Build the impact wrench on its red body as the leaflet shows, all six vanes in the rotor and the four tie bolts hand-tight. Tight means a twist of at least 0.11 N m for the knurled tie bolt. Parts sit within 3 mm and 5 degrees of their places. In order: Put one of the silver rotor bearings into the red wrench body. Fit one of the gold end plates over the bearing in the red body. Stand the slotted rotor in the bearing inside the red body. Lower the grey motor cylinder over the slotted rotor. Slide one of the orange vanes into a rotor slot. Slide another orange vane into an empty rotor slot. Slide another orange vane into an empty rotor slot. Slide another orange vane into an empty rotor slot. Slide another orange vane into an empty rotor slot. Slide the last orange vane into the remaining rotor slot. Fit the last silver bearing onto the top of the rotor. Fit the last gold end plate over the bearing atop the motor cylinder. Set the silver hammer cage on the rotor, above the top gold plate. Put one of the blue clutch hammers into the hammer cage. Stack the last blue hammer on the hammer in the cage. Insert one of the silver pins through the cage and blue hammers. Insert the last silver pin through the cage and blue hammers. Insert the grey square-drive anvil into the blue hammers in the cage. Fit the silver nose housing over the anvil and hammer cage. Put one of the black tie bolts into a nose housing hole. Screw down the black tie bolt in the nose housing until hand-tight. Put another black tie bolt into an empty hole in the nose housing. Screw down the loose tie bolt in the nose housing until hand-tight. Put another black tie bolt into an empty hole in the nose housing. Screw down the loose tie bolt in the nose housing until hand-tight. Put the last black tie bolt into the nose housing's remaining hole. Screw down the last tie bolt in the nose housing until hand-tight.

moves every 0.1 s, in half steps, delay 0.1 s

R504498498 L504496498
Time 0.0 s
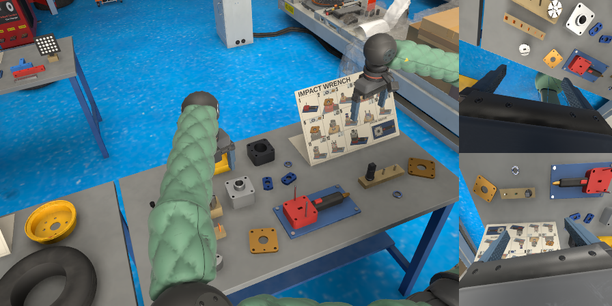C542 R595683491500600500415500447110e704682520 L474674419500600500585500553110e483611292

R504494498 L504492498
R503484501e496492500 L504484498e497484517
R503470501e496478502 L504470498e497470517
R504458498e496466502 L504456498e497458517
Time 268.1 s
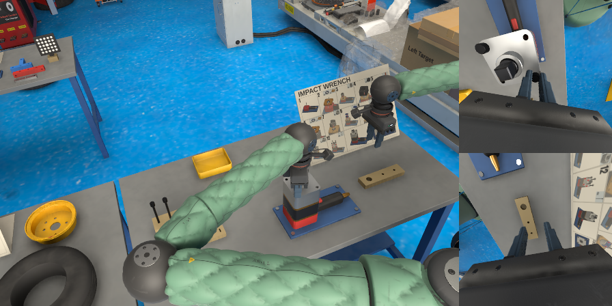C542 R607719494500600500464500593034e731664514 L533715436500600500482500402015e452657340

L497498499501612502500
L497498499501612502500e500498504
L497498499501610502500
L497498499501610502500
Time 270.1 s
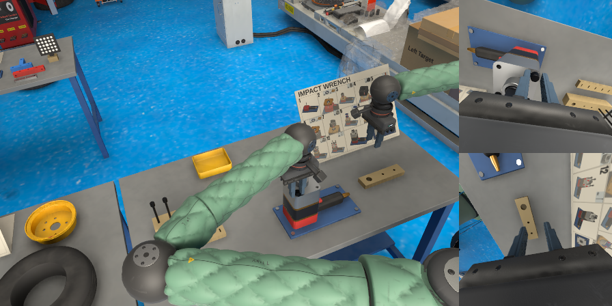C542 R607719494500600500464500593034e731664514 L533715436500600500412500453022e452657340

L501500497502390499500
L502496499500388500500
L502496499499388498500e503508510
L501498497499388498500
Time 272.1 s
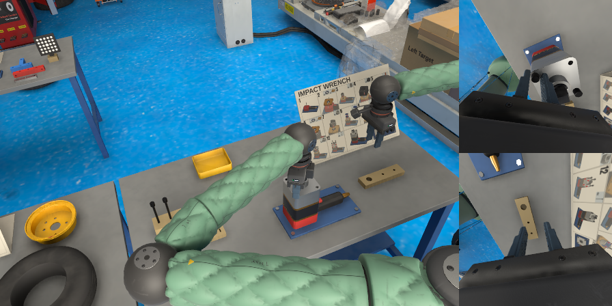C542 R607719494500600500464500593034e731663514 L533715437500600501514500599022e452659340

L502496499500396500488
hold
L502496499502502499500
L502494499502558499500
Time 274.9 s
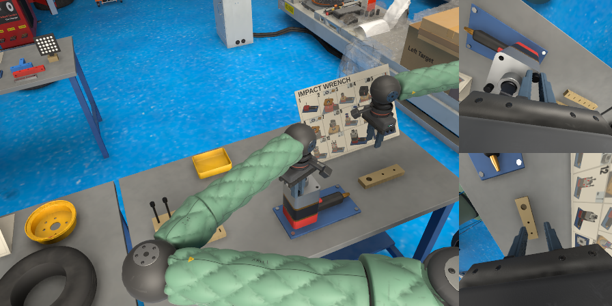C542 R607719494500600500464500593034e731664514 L533715436500600500416500446015e452656340

L499492498501604502500
L499492498501566502500
hold
hold
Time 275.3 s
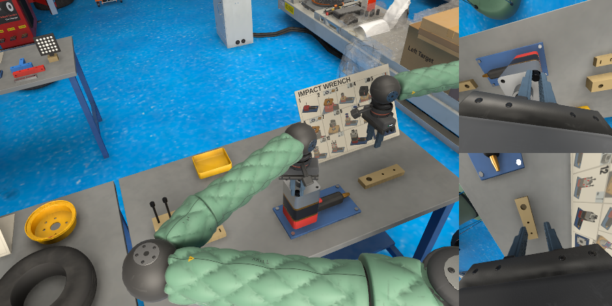C542 R607719494500600500464500593034e731664514 L533715437500600500401500511015e452657341

L498494496500500500500
L498494496500506500500e499492503
Re495500503 L498494496500538500500
L499494498501568502500
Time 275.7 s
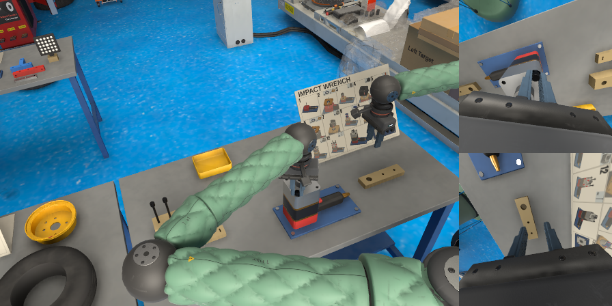C542 R607719494500600500464500593034e731664514 L533715437500600500401500515015e452656340

L499494498501552502500
L499494498500520500500
hold
hold
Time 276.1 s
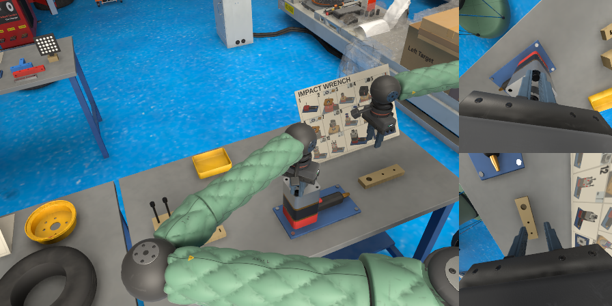C542 R607719494500600500464500593034e731664514 L533715437500600501411500546014e452655340

L499496498501500502515
L499496498501500502509
hold
hold
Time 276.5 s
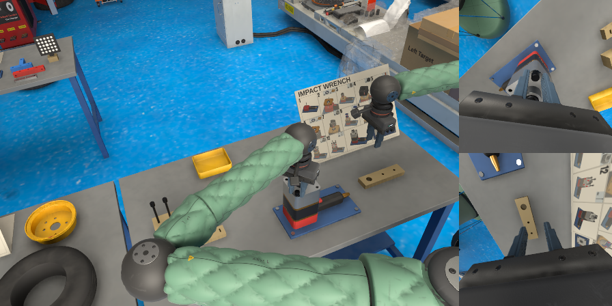C542 R607719494500600500464500593034e731664514 L533715437500600501412499547030e452655340

hold
L501496497
L501494497
L501480497
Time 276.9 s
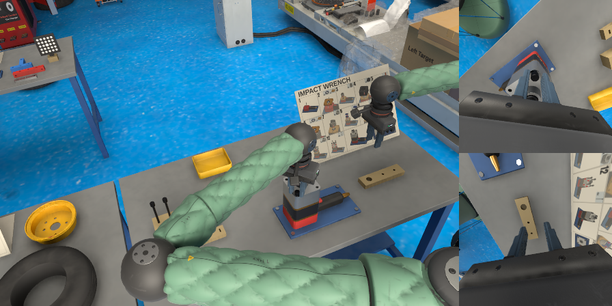C542 R607719494500600500464500593034e731664514 L533714437500600501411499546023e452655340

L496464497500498500500
L484462499500490500500
L468472502500480500500
L453480503499470498500
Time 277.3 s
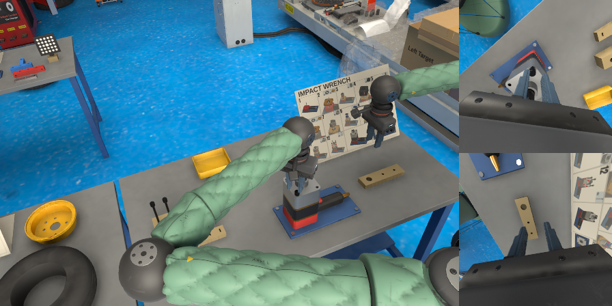C542 R607719494500600500464500593034e731664514 L531709437499600501409499542023e451653339

L441488502499466498500
L436492502500464500500
L435496503501462502500
L434498505501460502500
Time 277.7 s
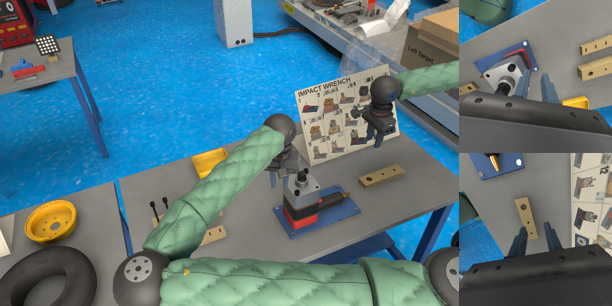C542 R607719494500600500464500593034e731664514 L516707438500600501401500514023e451653330

L436498504500462500500e500500482
L436500504500462500500e499498479
L437500504500462500503
L437504504500462500500
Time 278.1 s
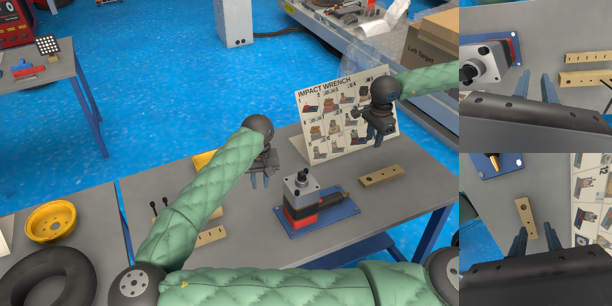C542 R607719494500600500464500593034e731663514 L504707439500600500401500490023e450652325

L436502504501460502500
L437504504501462502500
L437504504500462500500
L436504504500460500500
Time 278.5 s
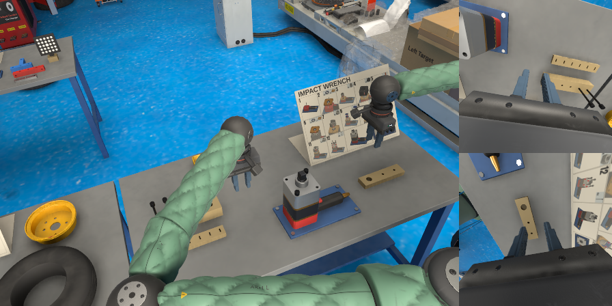C542 R607719494500600500464500593034e731664514 L490708440500600500408500462026e450653320

L436504504501460502500e500500496
L436506504501462502500
L437506504500462500500
L437506504500462500500
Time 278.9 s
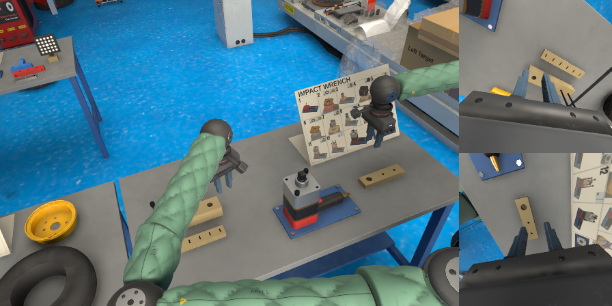C542 R607719494500600500464500593034e731664514 L476710441500600500422500437026e450654317

L436504504500462500500
L437506504501462502500
L437506504501460502503
L437506504500462500500e499502516
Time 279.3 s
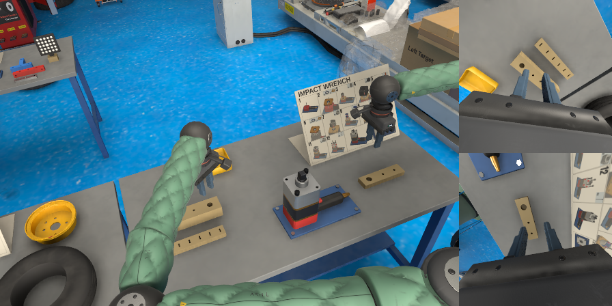C542 R606719494500600500464500593034e731664514 L462712442500600501443500418026e450655315

L438506505500462500500e498498519
L438506505501462502500
L438506505501462502500
L436506504500462500500
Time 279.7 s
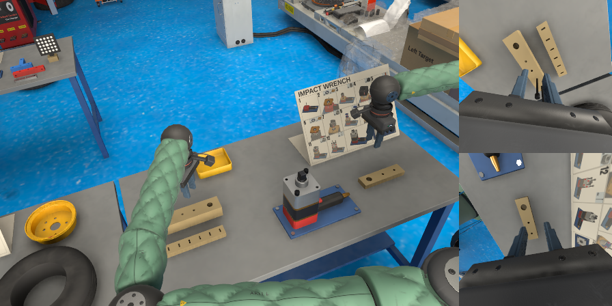C542 R606719494500600500464500593034e731664514 L448714443500600501468501405029e450655316

L436506504500460500500
L437506504501460502500
L442506504501464502500
L451504504501470502500
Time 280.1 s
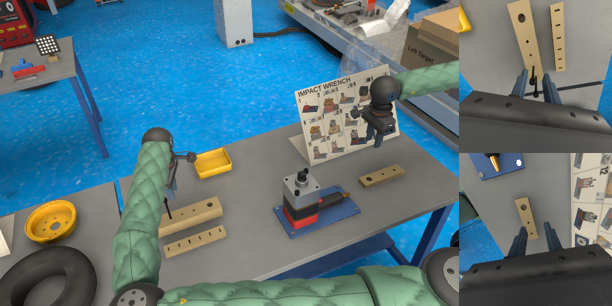C542 R606719494500600500464500593034e731664514 L434717444500600501497501400029e450656317

L463502502500476500500
L480500501500486500500
hold
hold
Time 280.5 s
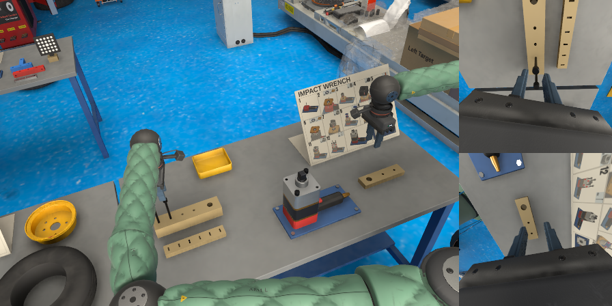C542 R606719494500600500464500593034e731664514 L427718445501600501511501401029e450657319

hold
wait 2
L503496501
hold
L504494500
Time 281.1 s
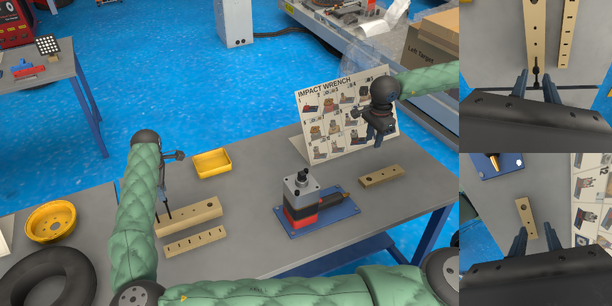C542 R606719494500600500464500593034e731664514 L427718445500600501511501401029e450657319

hold
hold
L504516498498500501500e500502522
L504534498
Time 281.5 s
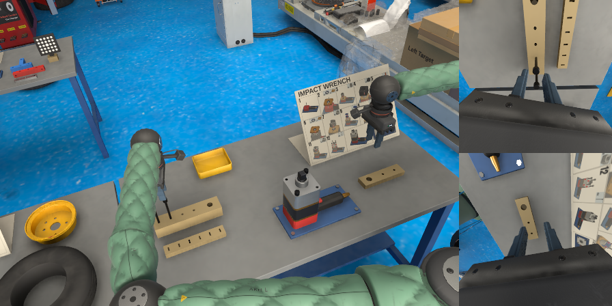C542 R606719494500600500464500593034e731664514 L427718445500600501511501401029e450657319

L504532498
L501522497
L502508499
hold
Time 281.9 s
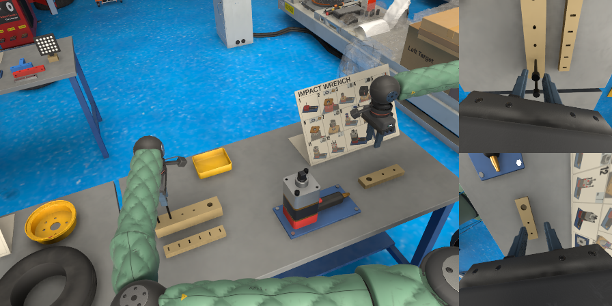C542 R606719494500600500464500593034e731664514 L427725445500600500511500401029e450658320

hold
L504496498500500500477
hold
hold
hold
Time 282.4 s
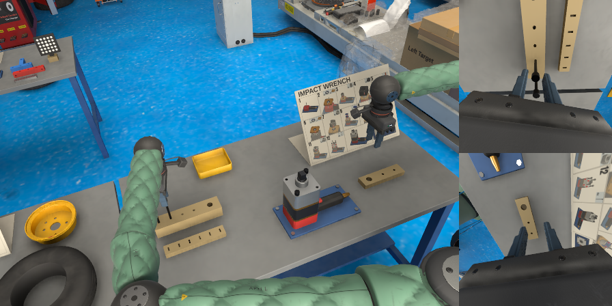C542 R606719494500600500464500593034e731664514 L427725445500600500511500401028e450658320

hold
hold
L502482499
L502458499
L504436498
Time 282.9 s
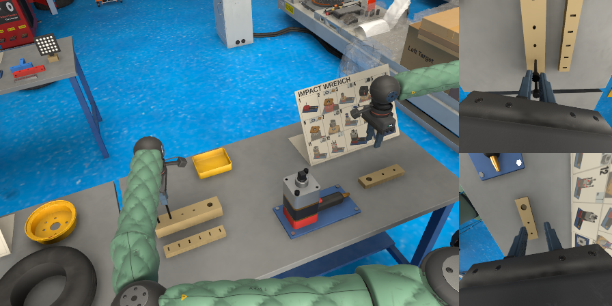C542 R606719494500600500464500593034e731664514 L427724445500600500511500401014e450658320

L504426500
L511432499500498500500
Re490506503 L521446501500492500500e500482518
L537458502500480500500
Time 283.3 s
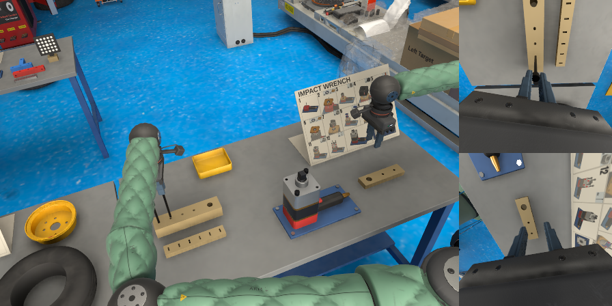C542 R607719494500600500464500593034e731663514 L428711445500600500511500401014e450655319

L557462503500470500500
L571462505500464500500
L576464506500462500500
L579466506500462500500
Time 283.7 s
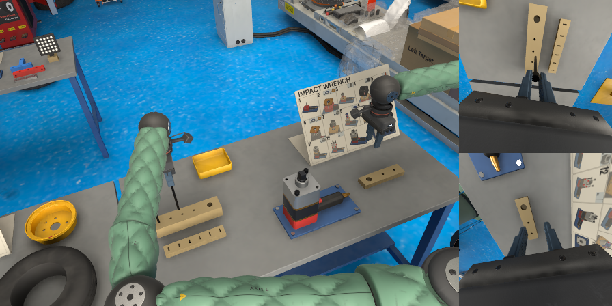C542 R606719494500600500464500593034e731664514 L440703446500600500534500406014e450651319

L578468505500462500500e501486524
L578468505499460498500
L578468505499460498500
L578470505500460500500
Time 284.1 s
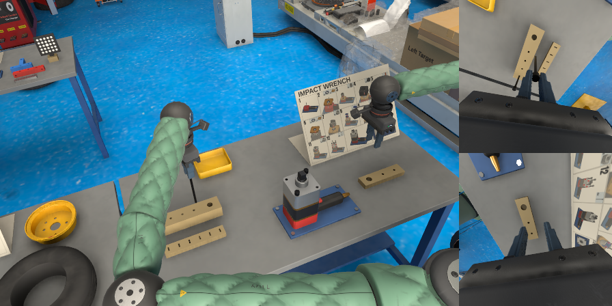C542 R606719494500600500464500593034e731664514 L454697447499600500556500417014e450649320

L578472505500460500500
L578472505500460500500
L580472504499460498500
L578474505499462498500e501488535
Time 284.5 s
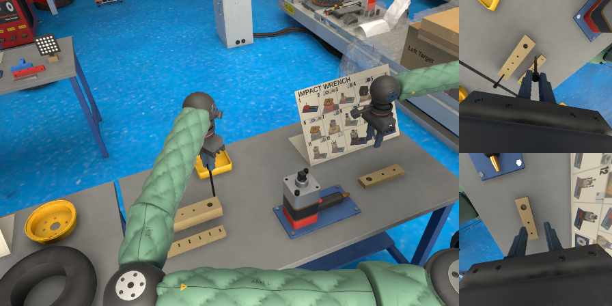C542 R606719494500600500464500593034e731664514 L470692448499600500578501437014e451648323

L576474506500462500500e502482537
L576472506500462500500
L578474505500460500500
L578474505500460500500
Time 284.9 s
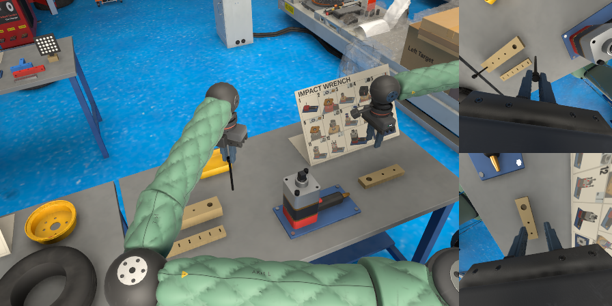C542 R607719494500600500464500593034e731664514 L485687449499600500592500462014e451644328

L578476505500460500500
L575476504500462500500
L577476503502460499500e507486548
L578478505502460499500e508484549
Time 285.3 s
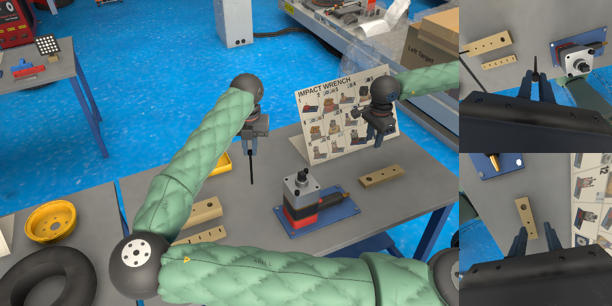C542 R607719494500600500464500593034e731664514 L501683451499600500600501490014e452642336

L578480505499460498500e509482551
L575486504499462498500
L571488504500464500500
L561496502500470500500
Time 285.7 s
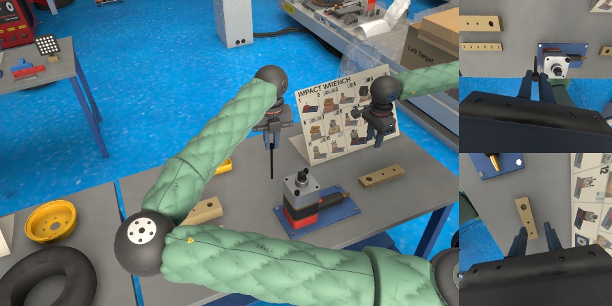C542 R607719494500600500464500593034e731664514 L517679452500600500598501519014e453637344

L545506501500478500500
L524508499502486499500
L510504497
hold
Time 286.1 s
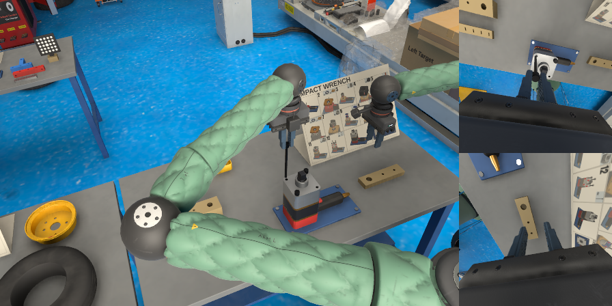C542 R607719494500600500464500593034e731664514 L527680453499600500593501536014e455636350

hold
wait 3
L499498498
hold
hold
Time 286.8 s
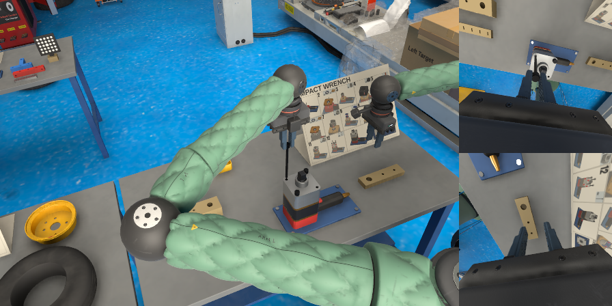C542 R607719494500600500464500593034e731664514 L527680453500600500593500536014e455637350

hold
L501504497
L501512497499500498500
L501516497
L501516497500498500500
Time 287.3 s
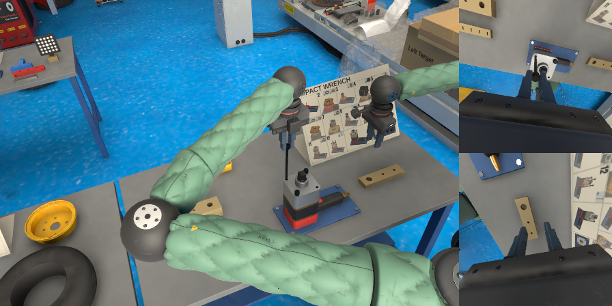C542 R607719494500600500464500593034e731664514 L527682453500600500593500536014e454637350

L501516497500496500500
L501520497500490500500e502506508
L501524497500482500500
L501528497500474500500
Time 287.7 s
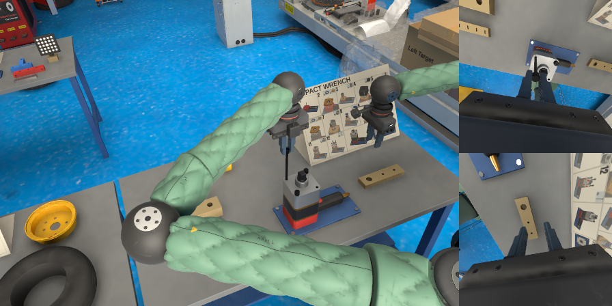C542 R607719494500600500464500593034e731664514 L527686453500600500592500539014e454639350

L501536497500468500500
L501544497500464500500
L501544497500462500500
L501542497500460500500
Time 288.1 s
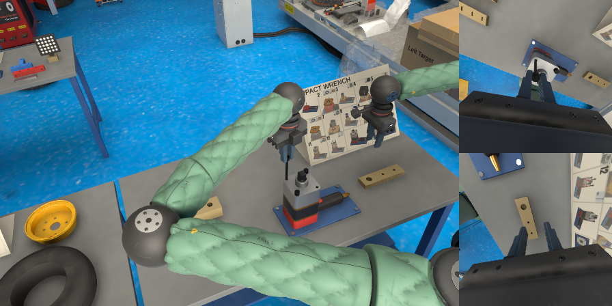C542 R607719494500600500464500593034e731664514 L527694453500600500581500559014e454642350

L501544497500460500500
L501546497500462500500e499522507
L501542497500464500500e503516512
Re495502503 L501538497500466500500
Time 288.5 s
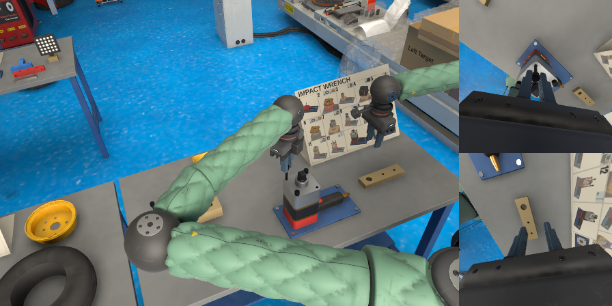C542 R607719494500600500464500593034e731664514 L527704453500600499561500579014e454646350

L501530497500472500500
L501520497500480500500
L501520497500488500500
L501512497500496500500
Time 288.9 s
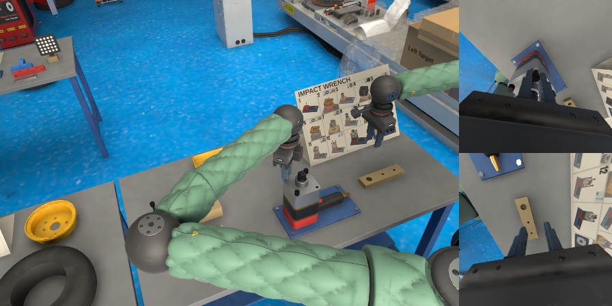C542 R607719494500600500464500593034e731663514 L527712453500600500543500590014e454648350

L501506497500514500500
L501502497500534500500
L501500497500564500500
L501500497500592500500
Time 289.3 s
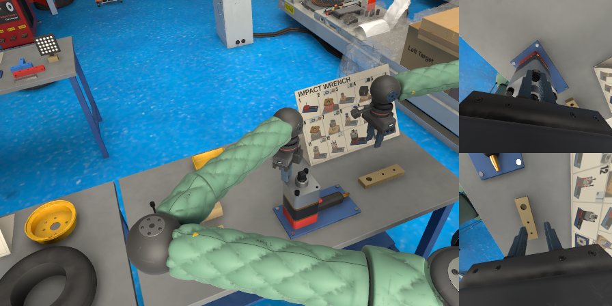C542 R607719494500600500464500593034e731663514 L527714453500600500550500586014e454649350

L501500497500604500500e503506510
L501500497500606500500
L501500497500608500500
L501500497500610500500e502506508
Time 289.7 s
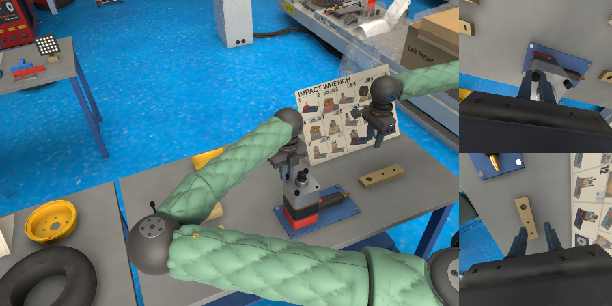C542 R607719494500600500464500593034e731664514 L527714453500600499594500534014e454650351

L501500497500608500500
L501500497500606500500e502502508
L501500497500608500500
L503500496499606498500
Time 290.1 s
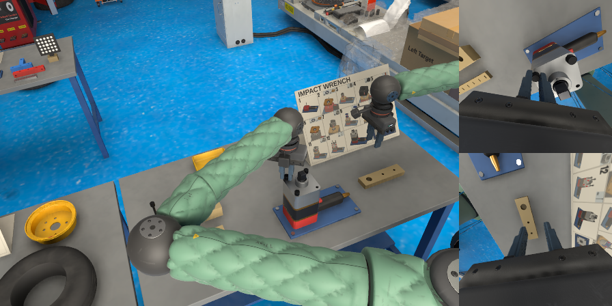C542 R607719494500600500464500593034e731664514 L527714453500600500591500458014e454650351

L503500496499604498500e502506508
L503500496500604500500
L503500496500608500500e502506508
L503500496499606498500
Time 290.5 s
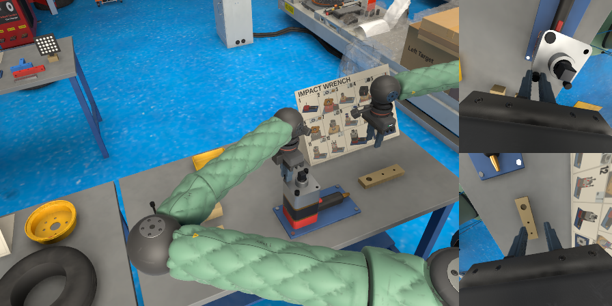C542 R607719494500600500464500593034e731664514 L527714453500600500536500407014e454650351

L503500496499604498500e502504508
L503500496499604498500
L503500496499608498500e502504508
L502500495499606498500
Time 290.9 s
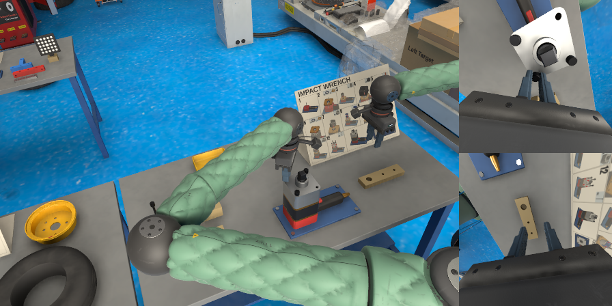C542 R607719494500600500464500593034e731663514 L527714453500600500461499408014e454650351

L502500495499606498500e501506506
L502500495499606498500
L502500495500606500500e501506506
L502500495500604500500
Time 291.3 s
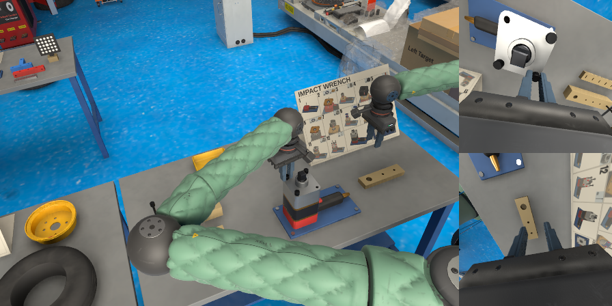C542 R607719494500600500464500593034e731663514 L527714453500600500408500462014e453650350

L502500495499606498500e503504507
Re495506503 L502500495499600498500
L500500496499564498500
hold
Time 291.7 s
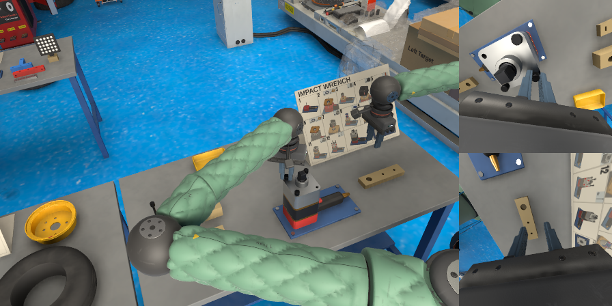C542 R607720494500600500464500593034e731664514 L527714453500600500406500535014e454650350

hold
hold
L500500496500488500514
L500498496500472500508
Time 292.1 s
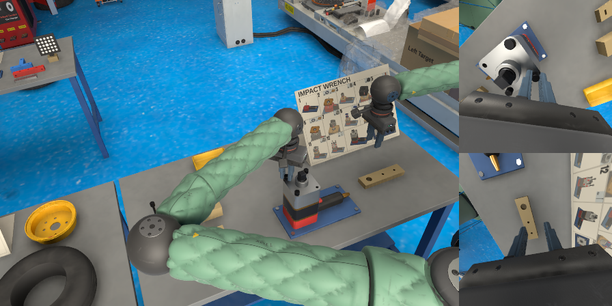C542 R607719494500600500464500593034e731663514 L527714453500600500410500544014e454649350

L500498496500438500500
L501496497500406500500
L502498499500392500500
L502498499500388500500e503500512
